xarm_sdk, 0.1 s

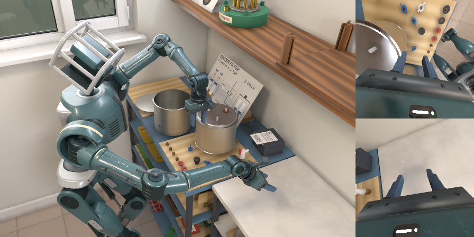R 755 -182 134, 72 25 -65, 33 -94 0, 60. L 469 89 217, 0 1 -100, -88 -48 -1, 41. Base. Camera 452 -1111 1108, -5 81 -59, 100 6 0
right.set_servo_cartesian([754.6, -182.0, 133.8, -179.9, -49.8, 19.0])
right.set_gripper_position(467)
left.set_servo_cartesian([469.0, 89.1, 217.5, -179.5, 0.4, -61.5])
left.set_gripper_position(317)
base.move(0.0, 0.0, 0.0)

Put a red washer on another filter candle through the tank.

left.set_servo_cartesian([440.0, 60.5, 179.1, -179.7, 0.2, -61.5])
